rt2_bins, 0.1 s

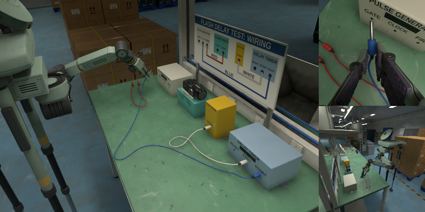R 721 310 108, 54 19 -82, 45 -89 9, 13. Base. Camera 317 -956 720, 30 79 -53, 92 -39 -7

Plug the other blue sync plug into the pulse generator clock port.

0 128 127 128 138 119 119 255 128 128 128
